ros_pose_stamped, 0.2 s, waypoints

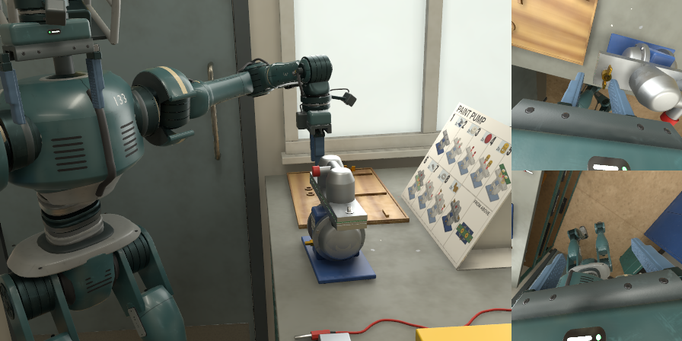R 319 -148 426, 0 0 -100, 0 -100 0, 110. L 311 446 194, 1 0 -100, 77 -64 1, 42. Base. Camera 1057 -465 558, -69 65 -31, 70 71 -6
right_pose: {position: {x: 0.3195, y: -0.1480, z: 0.4255}, orientation: {x: -1.000, y: 0.000, z: 0.000, w: 0.001}}
right_gripper: {position: 0.1100}
left_pose: {position: {x: 0.3111, y: 0.4457, z: 0.1937}, orientation: {x: 0.906, y: 0.422, z: 0.002, w: 0.002}}
left_gripper: {position: 0.0419}
base: {forward: 0.0000, left: 0.0000, turn_left: 0.000}

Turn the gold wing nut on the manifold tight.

right_pose: {position: {x: 0.3195, y: -0.1481, z: 0.4255}, orientation: {x: -1.000, y: 0.000, z: 0.000, w: 0.001}}
left_pose: {position: {x: 0.2950, y: 0.4458, z: 0.1936}, orientation: {x: 0.906, y: 0.422, z: 0.002, w: 0.002}}
